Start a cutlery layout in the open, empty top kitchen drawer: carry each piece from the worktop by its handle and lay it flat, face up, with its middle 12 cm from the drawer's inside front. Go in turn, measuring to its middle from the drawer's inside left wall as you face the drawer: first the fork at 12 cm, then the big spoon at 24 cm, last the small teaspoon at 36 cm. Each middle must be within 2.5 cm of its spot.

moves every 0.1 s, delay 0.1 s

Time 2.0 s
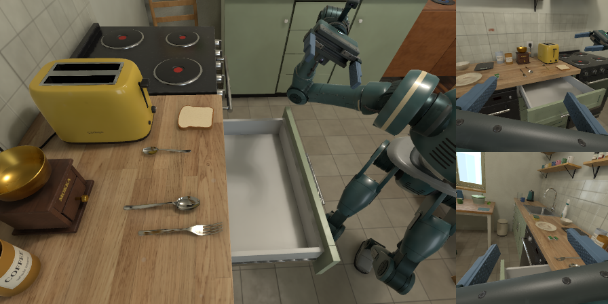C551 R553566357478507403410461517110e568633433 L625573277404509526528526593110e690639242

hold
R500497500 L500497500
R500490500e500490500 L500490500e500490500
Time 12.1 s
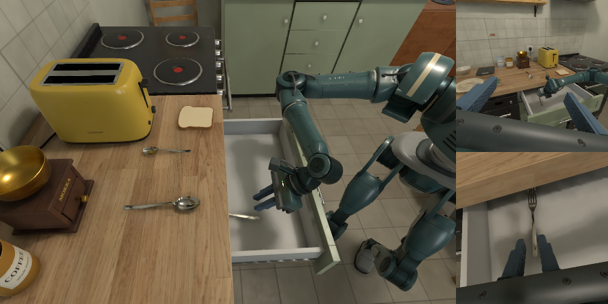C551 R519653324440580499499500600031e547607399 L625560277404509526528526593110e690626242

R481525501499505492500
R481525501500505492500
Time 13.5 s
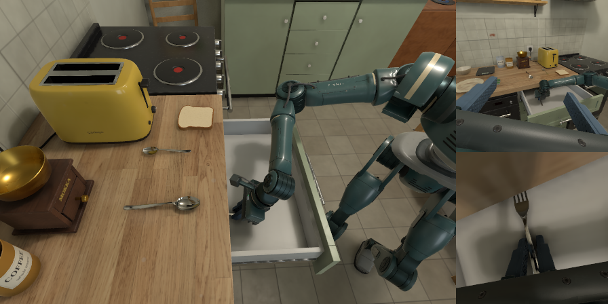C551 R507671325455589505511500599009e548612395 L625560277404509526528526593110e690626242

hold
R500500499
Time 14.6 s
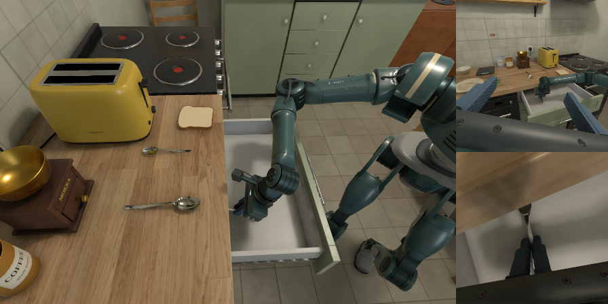C551 R508664324455589505511500599008e547610395 L625560277404509526528526593110e690626242

R526499500500495500500
R538499500500493500500
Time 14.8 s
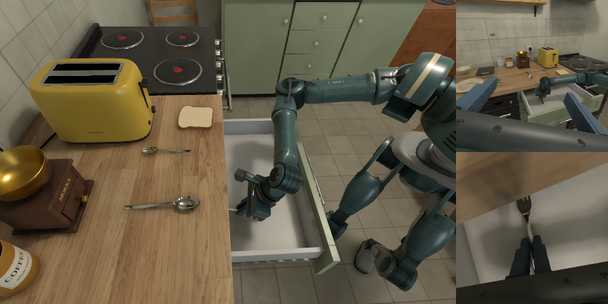C551 R513664324455589503507500600008e548610397 L625560277404509526528526593110e690626242

R543500499500491500500
R542505499500491500500e501499507
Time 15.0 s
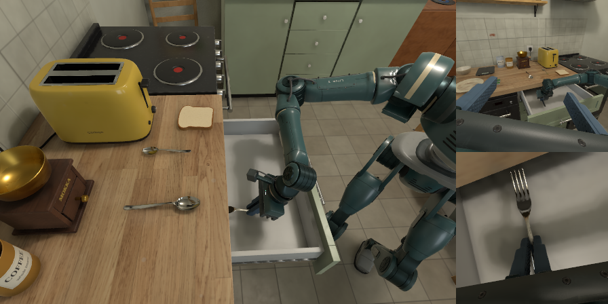C551 R522664324454589500500500600008e548610399 L625560277404509526528526593110e690626242

R535511500500493500500
R521516499
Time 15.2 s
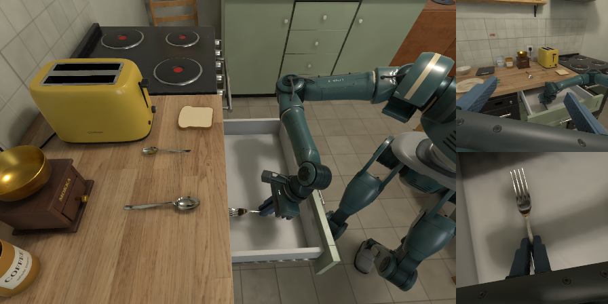C551 R530666324454589497495500600008e548610400 L625560277404509526528526593110e690626242

R508519499
R501513500
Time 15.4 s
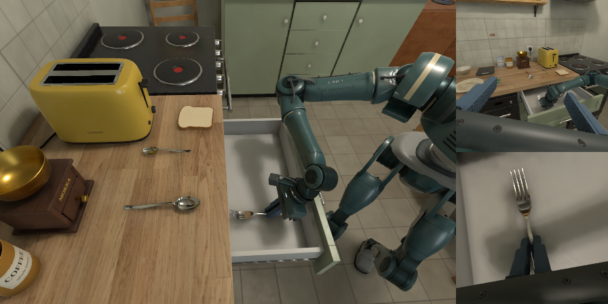C551 R532670324454589497494500600008e549612400 L625560277404509526528526593110e690626242

hold
hold
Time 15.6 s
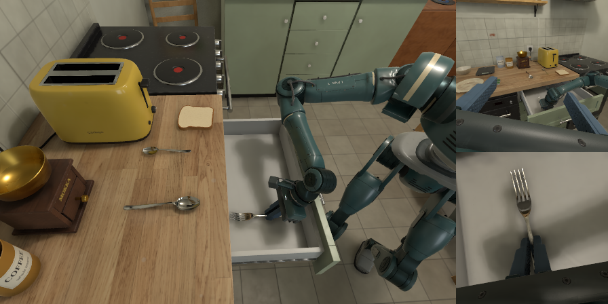C551 R532671324454589497494500600008e549612400 L625560277404509526528526593110e690626242

R499501500500500500518
hold
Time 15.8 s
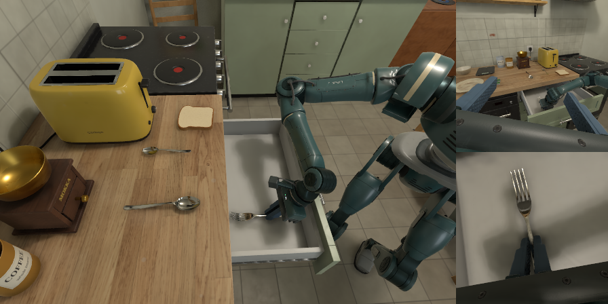C551 R532671324454589497494501600012e549612400 L625560277404509526528526593110e690626242

hold
hold
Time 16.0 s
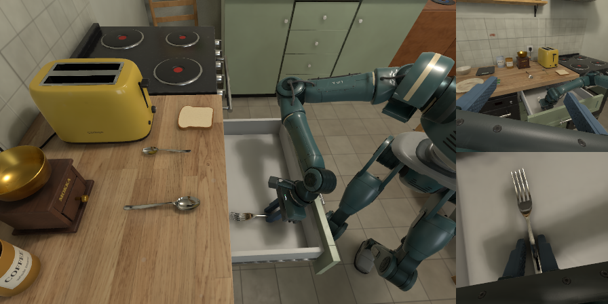C551 R532671324454589497494501600025e549612400 L625560277404509526528526593110e690626242

hold
hold
R499495501
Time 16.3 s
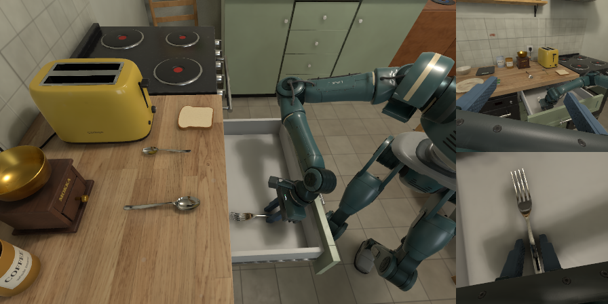C551 R532671324454589497494501600026e549612400 L625560277404509526528526593110e690626242

R500484501
R500469500499500501503
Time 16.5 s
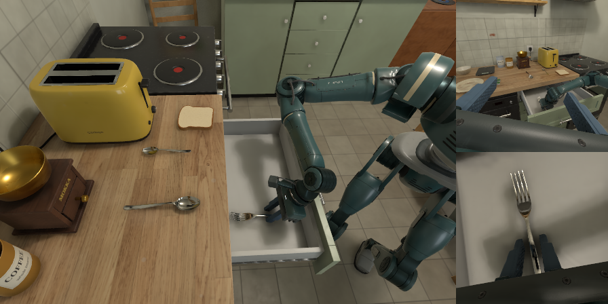C551 R532668324454589497494500600026e549611400 L625560277404509526528526593110e690626242

R501458500499500502500
R501451500499500502500
